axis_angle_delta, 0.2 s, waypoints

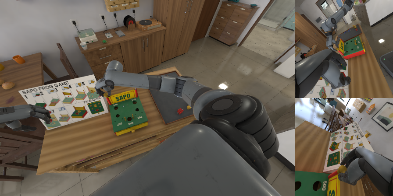R 613 -44 1054, 0 1 -100, 62 79 1, 21, tips 16 27 123, 25 65 124, 6 63 124, -13 41 61. L 515 256 1157, -2 0 -100, -17 98 0, 35, tips 17 -21 123, 26 -72 125, 6 -73 124, -15 -73 121. Base. Head -33 54. Camera 112 -40 1597, 49 -32 -81, -55 -84 0

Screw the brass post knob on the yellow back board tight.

right position: 0.0 0.1 0.0; rotation: 0.00 0.00 -1.00 25.0; gripper: 0.6; thumb: 0.2 1.3 -0.3; index: -0.1 -0.7 -0.2; middle: 0.0 -0.7 -0.2; ring: 0.0 0.0 -0.2
left position: 0.0 0.0 0.0; thumb: 0.0 0.0 0.0; index: 0.0 0.0 0.0; middle: 0.0 0.0 0.0; ring: 0.0 0.0 0.0
base: 0.0 0.0 0.0
head: 0.1 0.0
